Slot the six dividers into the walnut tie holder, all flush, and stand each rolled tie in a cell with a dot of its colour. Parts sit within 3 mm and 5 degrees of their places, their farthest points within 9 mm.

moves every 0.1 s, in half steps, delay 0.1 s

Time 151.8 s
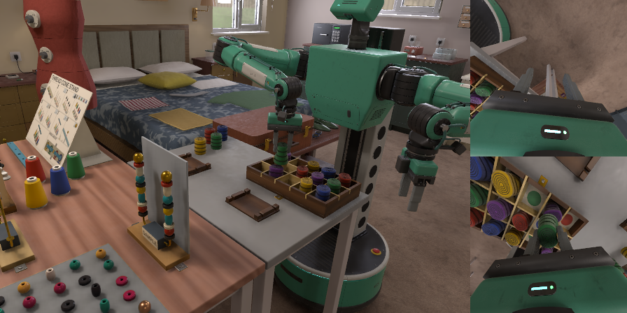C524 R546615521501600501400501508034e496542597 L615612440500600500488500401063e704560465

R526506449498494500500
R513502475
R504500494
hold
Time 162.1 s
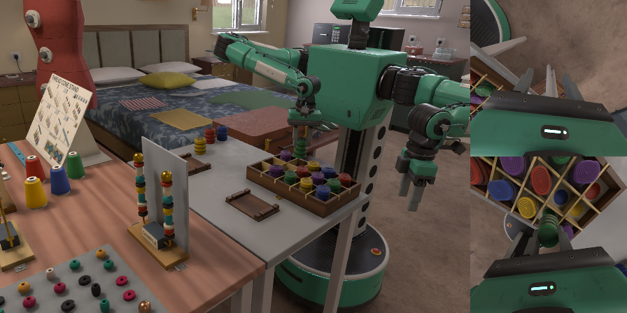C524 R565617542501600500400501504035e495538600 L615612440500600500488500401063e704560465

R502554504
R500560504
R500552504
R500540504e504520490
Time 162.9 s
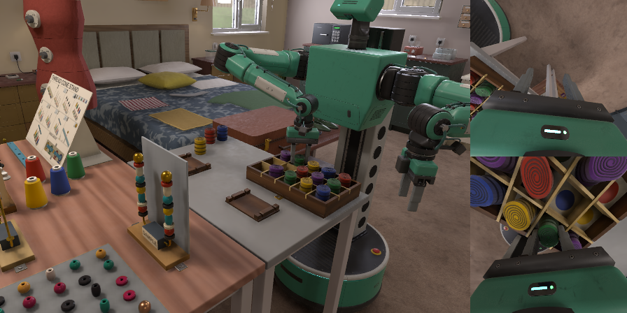C524 R565633543501600500400501504050e495547596 L615612440500600500488500401063e704560465

hold
hold
hold
R498470504
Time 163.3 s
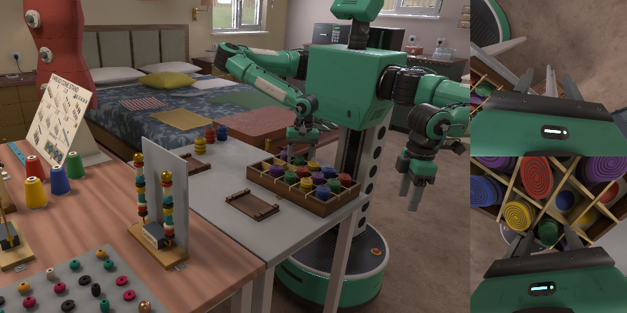C524 R565634542501600500400501504063e495547596 L615612440500600500488500401063e704560465

R492446506500500500510
R465444520
R436462537
R412480546e458488592
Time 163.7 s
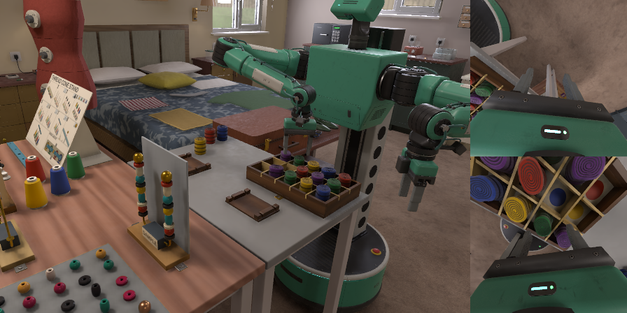C524 R560625545501600500400501504073e493543601 L615612440500600500488500401063e704560465

R404494550e460496598
R402502550e464502600
R402504550e470506599
R404502550e476506599
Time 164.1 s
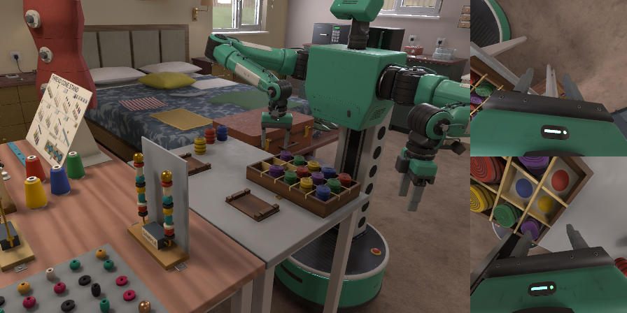C524 R540624555501600500400501504073e484542622 L615612440500600500488500401063e704560465

R404502550e482508597
R404502550e488508593
R400502550e492512592
R400502550e498512584
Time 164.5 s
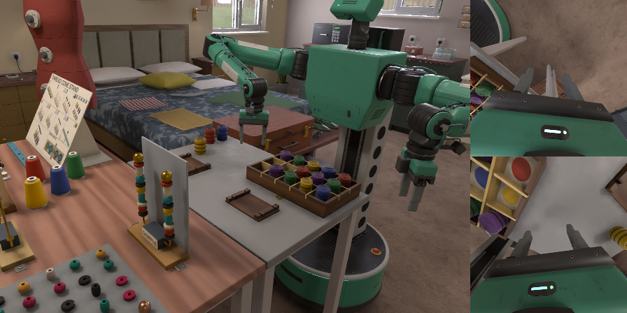C524 R519624564501600500400501504073e480543643 L615612440500600500488500401063e704560465

R402502550e501508580
R404500550e505506572
R402502550
R402502550
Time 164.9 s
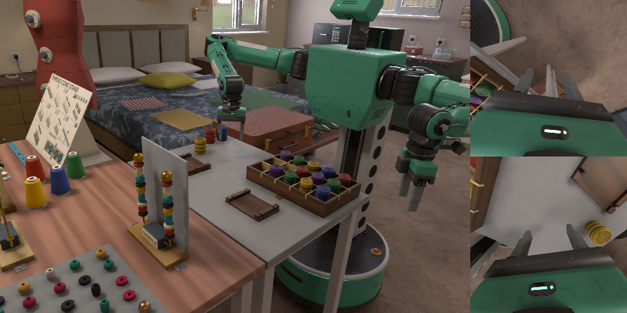C524 R498625574501600500400501504073e480545661 L615612440500600500488500401063e704560465

R404502550500500500500
R406502548e508510544
R410502544e507506534
R428500537e507502526
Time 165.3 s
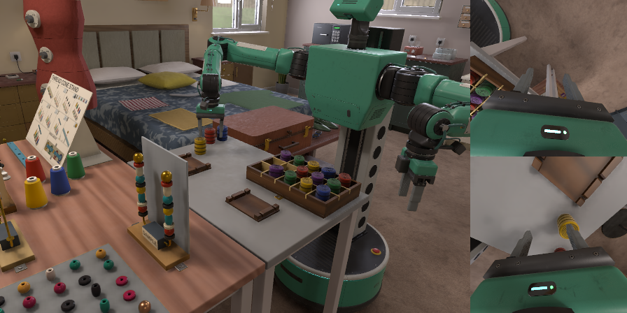C524 R477626584502600500400502504073e482548673 L615612440500600500488500401063e704560465

R447500528
R473498515
hold
hold
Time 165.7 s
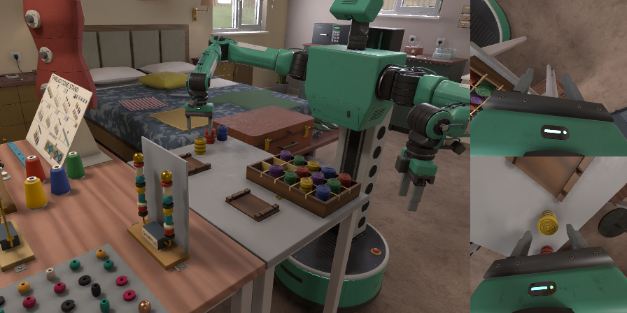C524 R468626589501600500400501504073e483549678 L615612440500600500488500401063e704560465

hold
hold
hold
R502498500
hold
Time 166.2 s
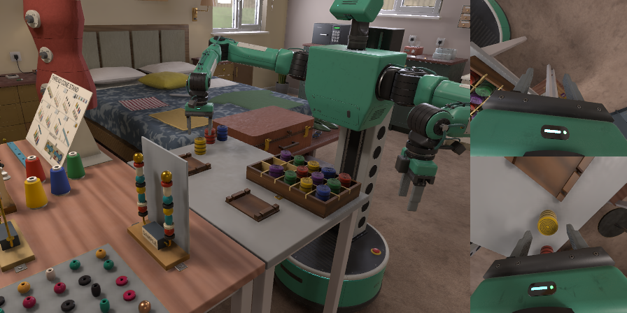C524 R468626589501600500400501504073e483549678 L615612440500600500488500401063e704560465

hold
hold
R502520502
R504540502
R504552502
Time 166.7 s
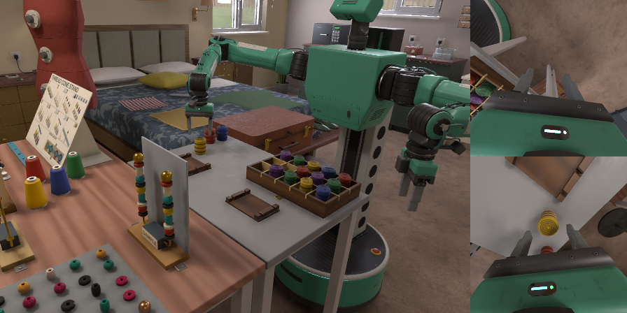C524 R468628589501600500400501504073e483549677 L615612440500600500488500401063e704560465

R502548502500500500482
R502534502
R502516502
hold
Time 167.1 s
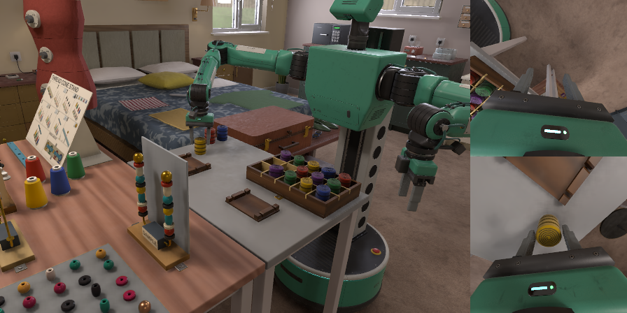C524 R468638589501600501400501504055e482553676 L615612440500600500488500401063e704560465

hold
R500500502500500500482
hold
hold
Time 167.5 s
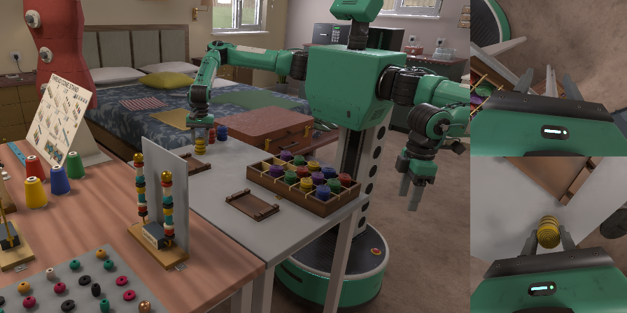C524 R468638589501600501400501504037e482554676 L615612440500600500488500401063e704560465

hold
R502494500498500500497
R504474500e500488496
R510450496e502476500
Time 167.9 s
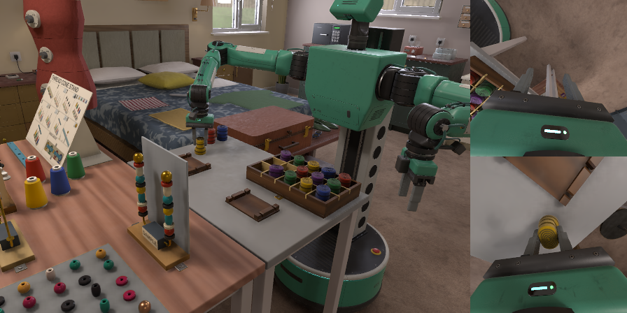C524 R468638589501600500400501504034e482554676 L615612440500600500488500401063e704560465

R525428487e502470494
R541418476e502468490
R555420468
R564432461
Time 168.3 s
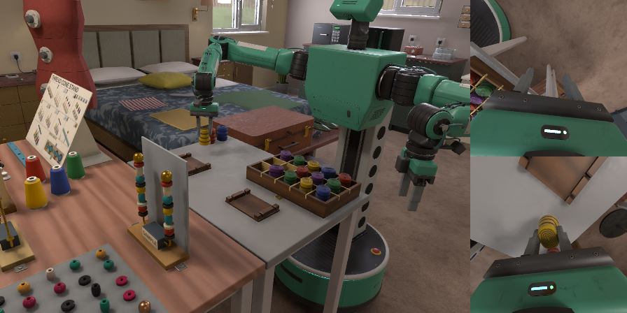C524 R475623585501600500400501504034e483548676 L615612440500600500488500401063e704560465

R574458455
R584480448e491478438
R590494446
R590496446
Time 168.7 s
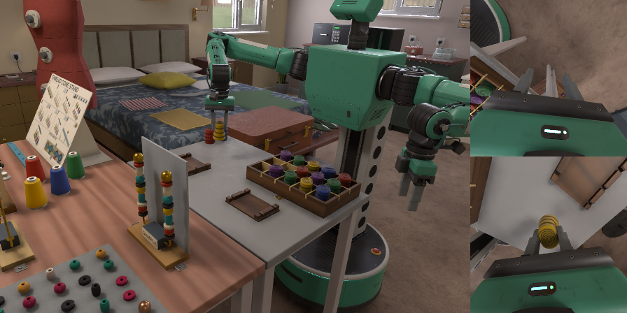C524 R491615574501600500400501504034e482542667 L615612440500600500488500401063e704560465

R590500446500500500500
R590498446e498486414
R590498446e502486412
R590498446e506488410
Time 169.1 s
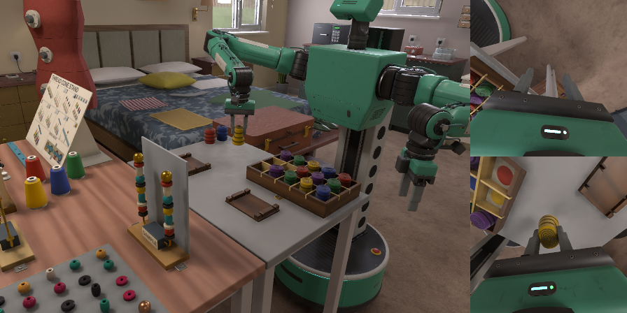C524 R510615563501600500400501504034e481539651 L615612440500600500488500401063e704560465

R588500446e510492409
R588498446e516494405
R586502450e518498409
R580504453e522500413
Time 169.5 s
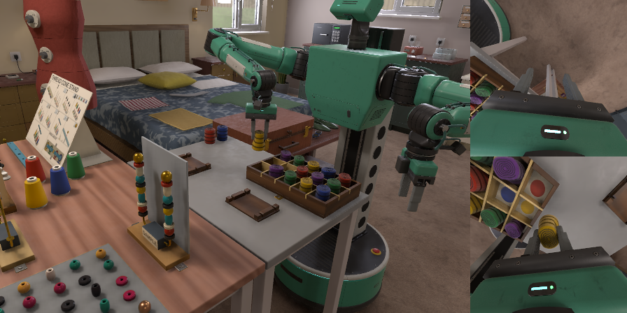C524 R527615552501600500400501504034e483537631 L615612440500600500488500401063e704560465

R564506463e521502429
R547506474
R525502487
hold
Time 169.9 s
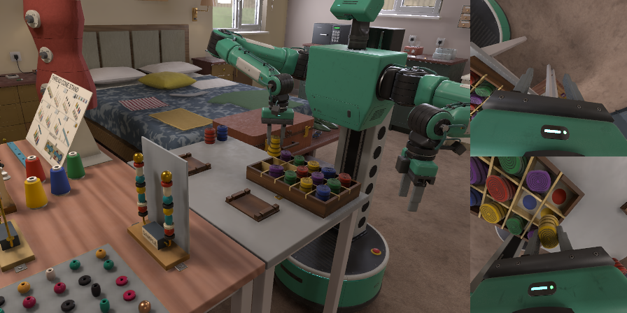C524 R542617543501600500400501504034e488537616 L615612440500600500488500401063e704560465

hold
hold
hold
hold
R502518502
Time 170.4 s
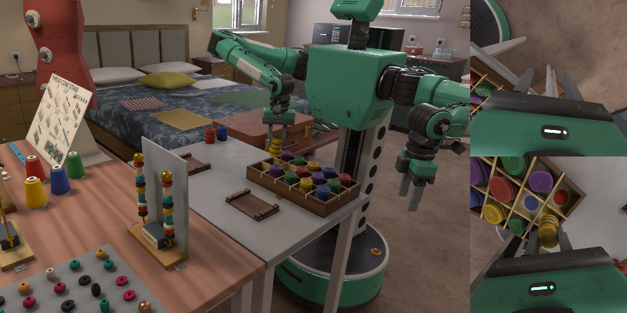C524 R542617543501600500400501504034e488537615 L615612440500600500488500401063e704560465

R502538502
R502554502
R500558502
R500554504e499526488
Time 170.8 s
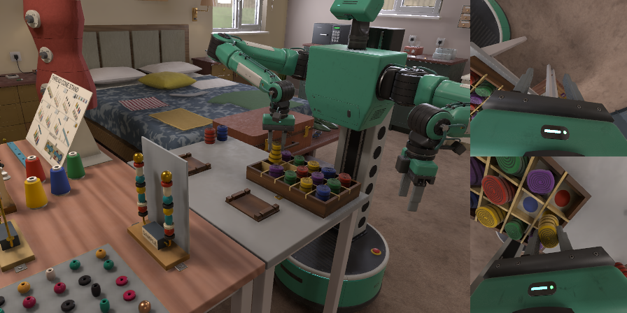C524 R542624543501600500400501504034e488541614 L615612440500600500488500401063e704560465

R500542504
R500524504
R500512502500500500529
R500504502
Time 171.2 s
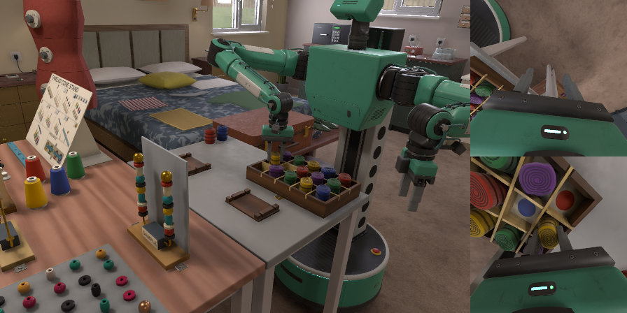C524 R543633543501600500400501504034e488546612 L615612440500600500488500401063e704560465

hold
hold
hold
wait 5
R498468504
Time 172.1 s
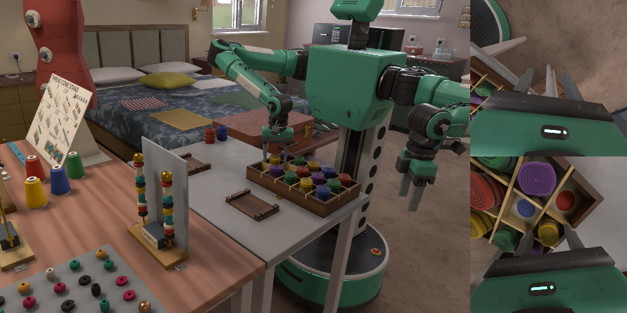C524 R542634543501600500400501504063e488546611 L615612440500600500488500401063e704560465

R495442512500500500510
R478444541500502500500
R459464574
R446482594500502500500e473486609
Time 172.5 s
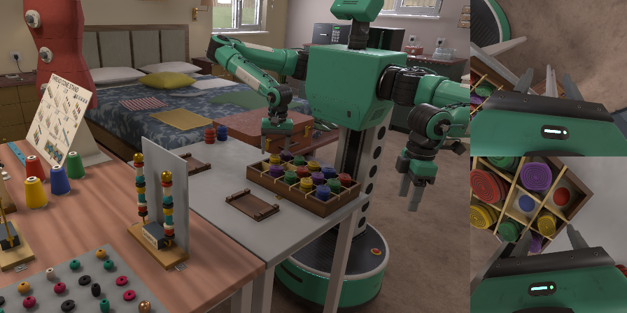C524 R541626546501600501400501505073e486542617 L615612440500600500488500401063e704560465

R442496603500504500500e477494617
R442502603e483502621
R444504600500502500500e491508622
R444502598500502500500e499510626
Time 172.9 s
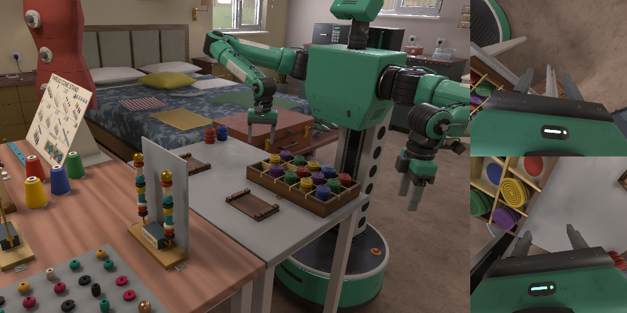C524 R528624567501600500400501507073e481540642 L615612440500600500488500401063e704560465

R444502600e508514630
R442504603502504500500e516518631
R442502601e526520629
R442502601e536524631
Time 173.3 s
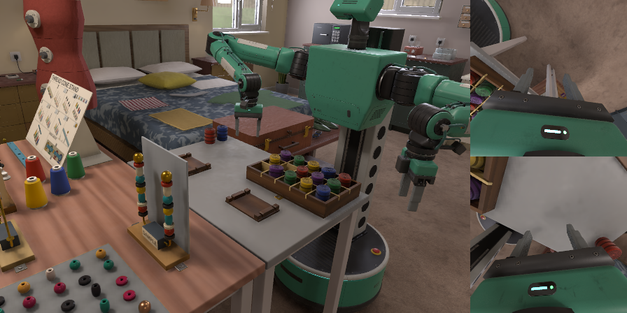C524 R516624587501600500400501509073e482543671 L615612440500600500488500401063e704560465

R444502600500502500500e546528628
R444502600500504500500
R442502601
R444504598502504500500
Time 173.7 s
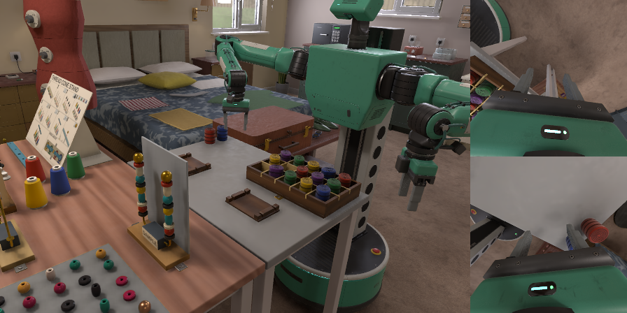C524 R503625608502600499401502510073e491549699 L615612440500600500488500401063e704560465

R448504592
R457502578
R466500557500502502500
R483500531
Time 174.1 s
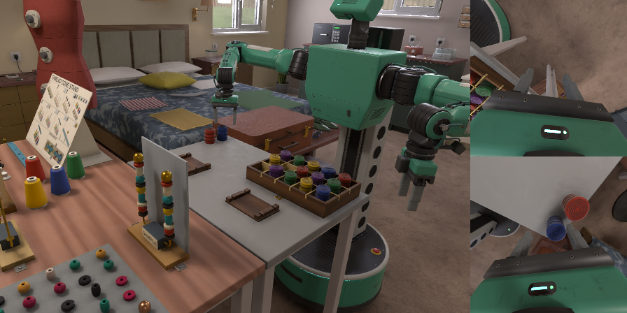C524 R492626627502600500401502512073e505557718 L615612440500600500488500401063e704560465

hold
R500498500
hold
hold
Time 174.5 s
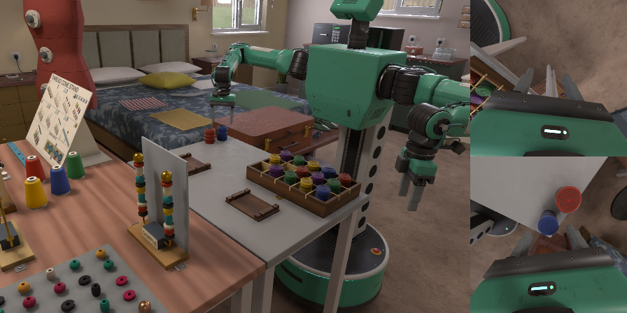C524 R490626631501600500401501513073e508559721 L615612440500600500488500401063e704560465

hold
R502498500
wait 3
R502520500
R504540500
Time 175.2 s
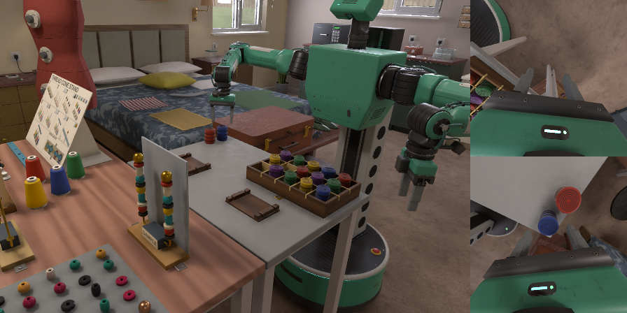C524 R490626631501600500401501513073e508559721 L615612440500600500488500401063e704560465

R502550502
R502550502500500500482
R502534502
R500516502
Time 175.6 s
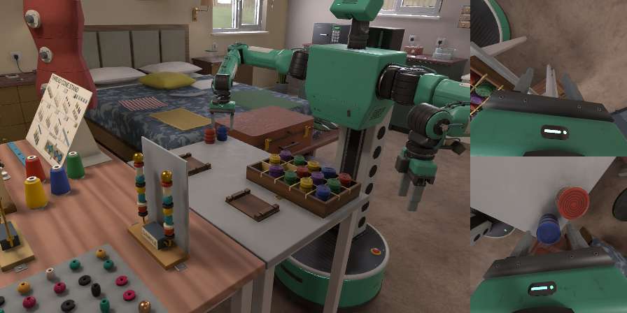C524 R490636631501600500401501513069e506559719 L615612440500600500488500401063e704560465

R500504502
hold
hold
R502498500500500500482
hold
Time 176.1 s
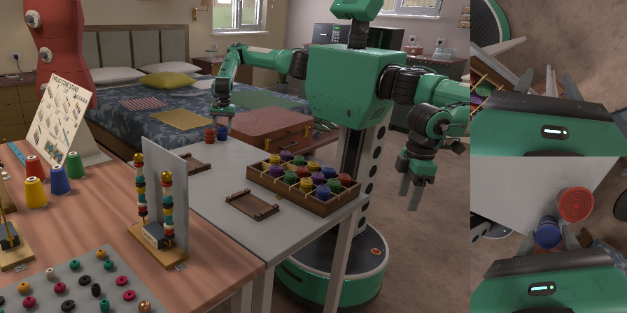C524 R490638631501600500401501513055e506559719 L615612440500600500488500401063e704560465

hold
R502498502500500500497
R502500502500500500490
hold
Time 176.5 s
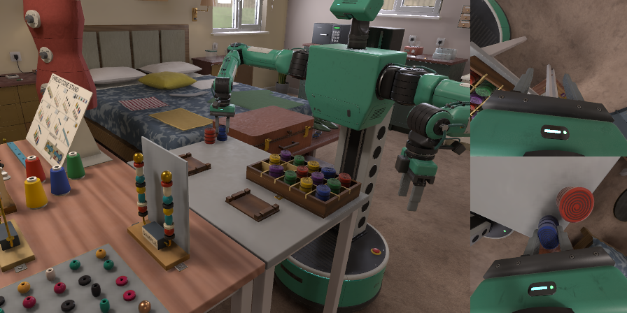C524 R490638631501600500401501513035e506559719 L615612440500600500488500401063e704560465

R502486500500500500507
R504460496
R511434483
R523418465
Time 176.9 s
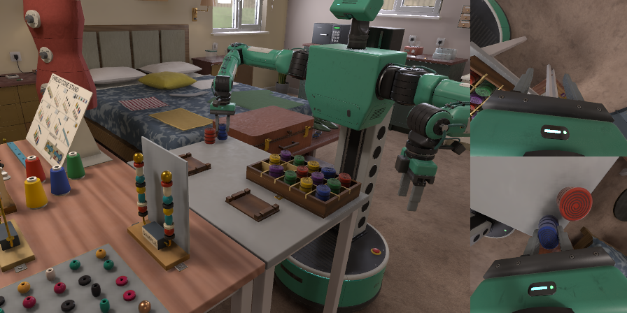C524 R491634630501600500401501513036e506559719 L615612440500600500488500401063e704560465

R534414446500498500500
R541426434e453460438
R549448422500498500497e445448420
R556474411500498500496
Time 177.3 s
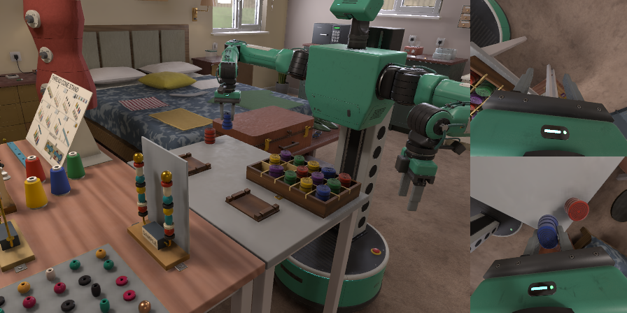C524 R497618620501600500401501512036e500554712 L615612440500600500488500401063e704560465

R560492407500498500500
R560500407500498500503
R560498405498496500500e453464376
R560498407e464464371
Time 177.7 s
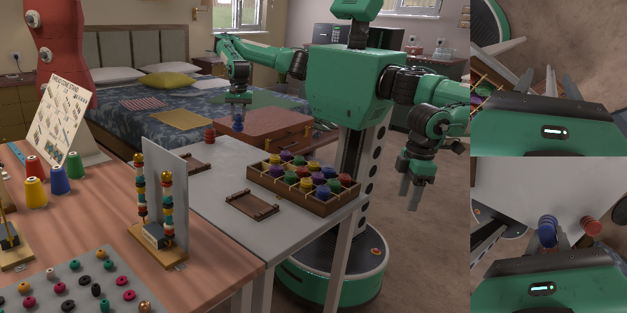C524 R509615600501600501401501511035e488544689 L615612440500600500488500401063e704560465

R560498407e472470367
R560498405500498500500e478478367
R560498405e488484364
R558498405498498500500e498488370
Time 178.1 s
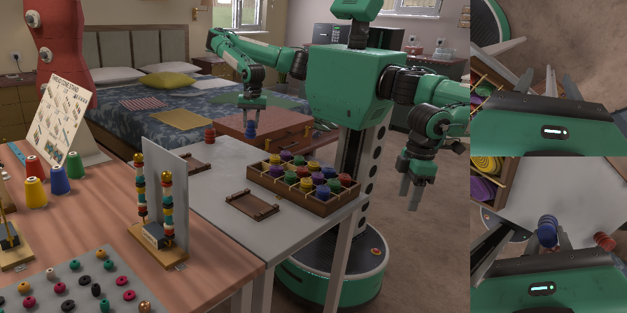C524 R522615580501600501400501509035e482538661 L615612440500600500488500401063e704560465

R558498407498498500500e507490374
R558498409498496498500e515494379
R560498407e521494383
R558498407498498500500
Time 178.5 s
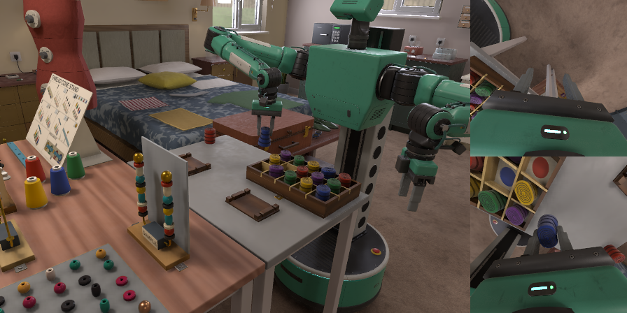C524 R535615560501600501400501507035e483535634 L615612440500600500488500401063e704560465

R558500407498498500500
R554504414
R549506424498498500500
R537506440e533508431
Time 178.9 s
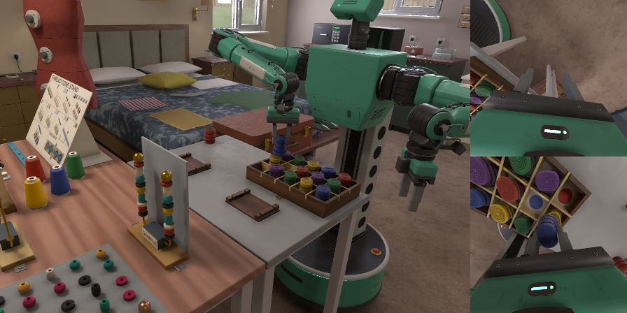C524 R547615540501600501400501506035e490536610 L615612440500600500488500401063e704560465

R524504463498498500500e524502455
R511502485
hold
R498498504500500500500
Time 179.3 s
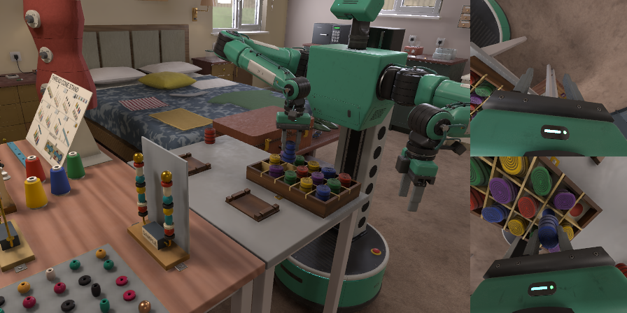C524 R553617531501600500400501504035e495536600 L615612440500600500488500401063e704560465

hold
hold
hold
hold
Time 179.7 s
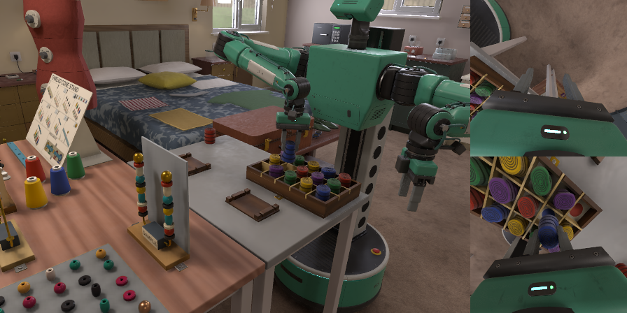C524 R553617531501600501400501504035e495536600 L615612440500600500488500401063e704560465

R500498504
R498498506
hold
hold
hold
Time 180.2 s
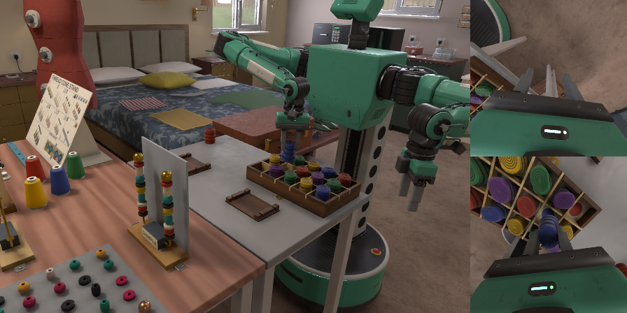C524 R553617532501600500400501504035e495536601 L615612440500600500488500401063e704560465

R502516502
R504538500
R502554500
R500558502
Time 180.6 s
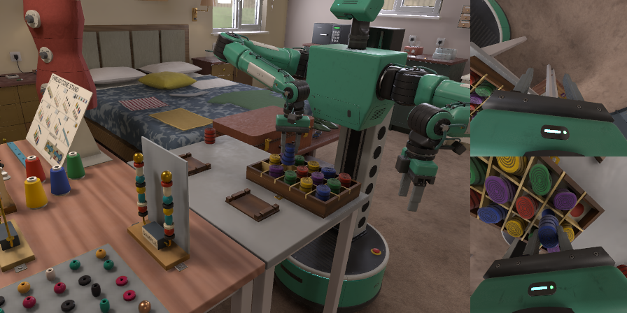C524 R553621532501600501400501504035e495539600 L615612440500600500488500401063e704560465

R500554504
R500542502
R500526502e502512494
R500512502500500500528
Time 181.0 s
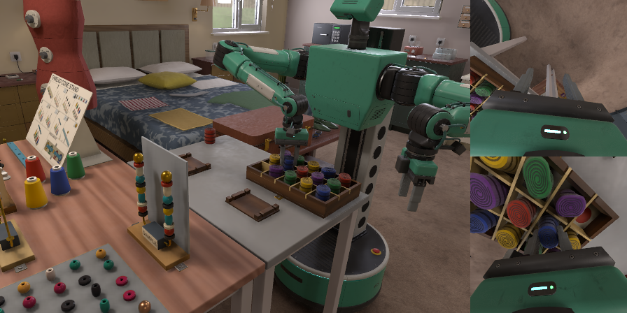C524 R553632531501600501400501504035e495546598 L615612440500600500488500401063e704560465

R502502502
hold
hold
hold
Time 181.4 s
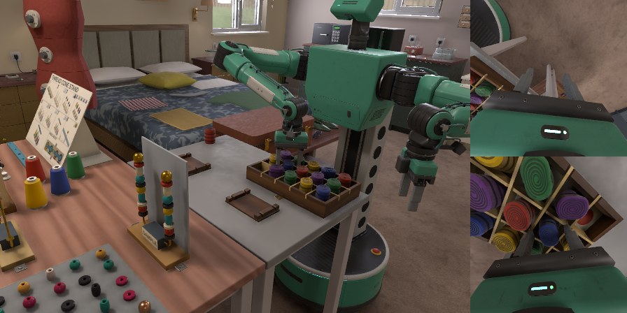C524 R553634531501600501400501504063e495546597 L615612440500600500488500401063e704560465

hold
R500472504
R494448510498500500510
R475444531
R452460558500500500500e469472569
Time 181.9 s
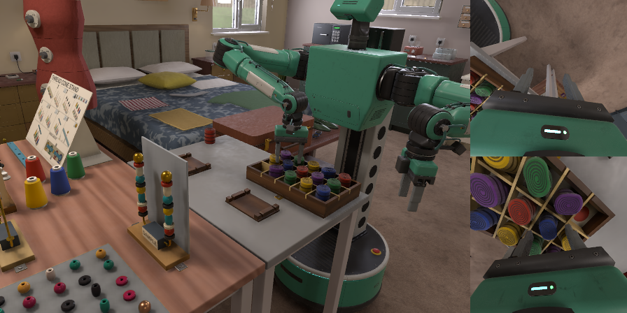C524 R552627532501600500400501504073e495543599 L615612440500600500488500401063e704560465

R437478575e462482588
R433494581e462496594
R432502585e462502604
R432502585e469502607
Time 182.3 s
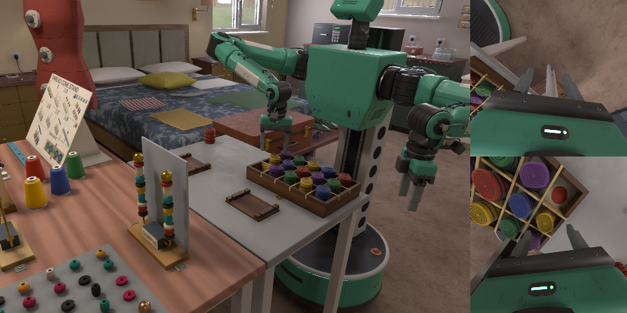C524 R539624548501600500400501504073e487539617 L615612440500600500488500401063e704560465

R432500585e477502607
R430502587e483504611
R432502585e489508611
R432502585e495510612
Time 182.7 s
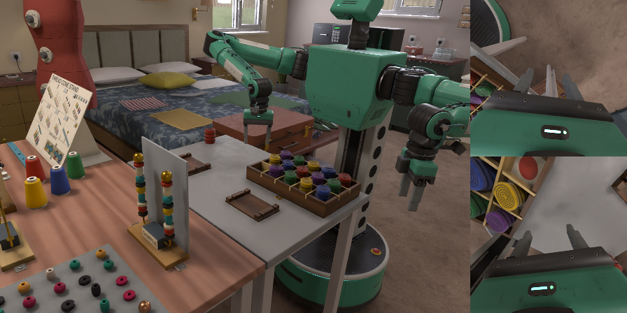C524 R524624565501600500400501504073e481540640 L615612440500600500488500401063e704560465

R430500585e503510612
R430502585e509514612
R434502583e515516607
R432502583e521518605
